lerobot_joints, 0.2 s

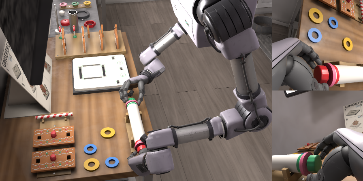R joints -37 24 87 147 -51 -89, 203 -183 914, 29 84 -47, 89 -5 46, 43, tips 15 18 124, 23 76 125, 5 76 126, -11 40 66, -27 37 59. L joints -27 4 111 48 -77 29, 228 107 915, -38 -84 -39, -76 4 65, 42, tips 15 -18 124, 23 -76 125, 5 -75 125, -11 -40 66, -27 -37 60. Torso joints 651. Base. Camera 459 1032 1926, -17 -77 -61, -98 22 0
{"right_j1.pos": -37.3, "right_j2.pos": 24.2, "right_j3.pos": 87.3, "right_j4.pos": 146.6, "right_j5.pos": -50.6, "right_j6.pos": -89.4, "right_grip.pos": 45, "right_thumb_x.pos": 14.9, "right_thumb_y.pos": 17.7, "right_thumb_z.pos": 124.2, "right_index_x.pos": 23.1, "right_index_y.pos": 76.2, "right_index_z.pos": 125.4, "right_middle_x.pos": 5.0, "right_middle_y.pos": 75.6, "right_middle_z.pos": 125.6, "right_ring_x.pos": -11.3, "right_ring_y.pos": 40.0, "right_ring_z.pos": 65.8, "right_little_x.pos": -27.0, "right_little_y.pos": 37.3, "right_little_z.pos": 59.4, "left_j1.pos": -26.5, "left_j2.pos": 3.5, "left_j3.pos": 111.2, "left_j4.pos": 48.5, "left_j5.pos": -76.6, "left_j6.pos": 29.4, "left_grip.pos": 44, "left_thumb_x.pos": 15.2, "left_thumb_y.pos": -18.3, "left_thumb_z.pos": 124.2, "left_index_x.pos": 23.1, "left_index_y.pos": -75.8, "left_index_z.pos": 125.3, "left_middle_x.pos": 5.0, "left_middle_y.pos": -75.3, "left_middle_z.pos": 125.0, "left_ring_x.pos": -11.3, "left_ring_y.pos": -39.8, "left_ring_z.pos": 65.6, "left_little_x.pos": -27.0, "left_little_y.pos": -37.3, "left_little_z.pos": 59.5, "t1.pos": 651.3, "forward.pos": 0.0, "left.pos": 0.0, "turn_left.pos": 0.0}

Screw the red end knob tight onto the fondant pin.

{"right_j1.pos": -29.6, "right_j2.pos": 20.6, "right_j3.pos": 69.8, "right_j4.pos": 154.0, "right_j5.pos": -72.7, "right_j6.pos": -110.8, "right_grip.pos": 45, "right_thumb_x.pos": 14.8, "right_thumb_y.pos": 17.2, "right_thumb_z.pos": 124.2, "right_index_x.pos": 22.8, "right_index_y.pos": 76.5, "right_index_z.pos": 125.4, "right_middle_x.pos": 5.0, "right_middle_y.pos": 74.8, "right_middle_z.pos": 125.6, "right_ring_x.pos": -11.5, "right_ring_y.pos": 40.2, "right_ring_z.pos": 65.1, "right_little_x.pos": -27.2, "right_little_y.pos": 37.2, "right_little_z.pos": 59.5, "left_j1.pos": -18.8, "left_j2.pos": 2.2, "left_j3.pos": 105.6, "left_j4.pos": 45.1, "left_j5.pos": -93.1, "left_j6.pos": 43.9, "left_grip.pos": 44, "left_thumb_x.pos": 15.3, "left_thumb_y.pos": -18.4, "left_thumb_z.pos": 124.2, "left_index_x.pos": 22.8, "left_index_y.pos": -76.1, "left_index_z.pos": 125.2, "left_middle_x.pos": 5.0, "left_middle_y.pos": -75.4, "left_middle_z.pos": 124.9, "left_ring_x.pos": -11.4, "left_ring_y.pos": -39.8, "left_ring_z.pos": 65.7, "left_little_x.pos": -27.3, "left_little_y.pos": -37.3, "left_little_z.pos": 59.7, "t1.pos": 651.5, "forward.pos": 0.1, "left.pos": 0.0, "turn_left.pos": 0.0}
